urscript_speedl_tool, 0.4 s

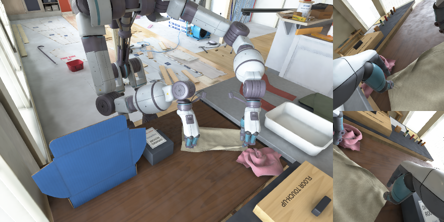R 121 688 652, -3 99 13, 19 14 -97, 8, tips 21 38 153, 23 78 155, 9 55 93. L 387 692 667, 0 100 2, 1 -2 100, 8, tips 21 -38 153, 23 -78 155, 9 -55 93. Base. Camera 736, 2 61 79, 100 -3 0

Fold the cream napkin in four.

speedl(in_tool([0.038, -0.034, -0.052, -0.05, -0.03, -0.36]), a=5) # right
rq_move(237) # right
set_thumb([0.000, 0.000, 0.000]) # right
set_index([0.000, 0.000, 0.000]) # right
set_middle([0.000, 0.000, 0.000]) # right
speedl(in_tool([-0.002, 0.014, -0.033, -0.13, -0.01, 0.00]), a=5) # left
rq_move(238) # left
set_thumb([0.000, 0.000, 0.000]) # left
set_index([0.000, 0.000, 0.000]) # left
set_middle([0.000, 0.000, 0.000]) # left
set_base([0.000, 0.000, 0.000])
